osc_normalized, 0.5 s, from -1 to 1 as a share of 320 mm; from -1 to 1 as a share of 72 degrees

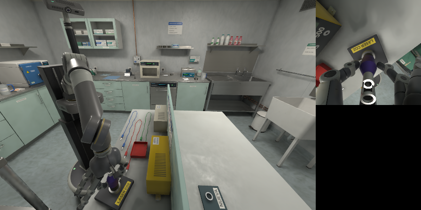R 709 -254 980, 0 0 -100, -34 -94 -1, 48, tips 0 -37 176, 30 125 157, 0 34 178, -30 124 157. Base. Camera 1028 -416 1506, -42 78 -46, 88 48 1

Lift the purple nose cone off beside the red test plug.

[-0.002, -0.002, 0.000, 0.003, -0.001, -0.595, 0.50, 0.000, 0.013, 0.000, 0.000, 0.000, 0.000, 0.000, -0.014, 0.000, 0.000, 0.000, 0.000, 0.000, 0.000, 0.000]
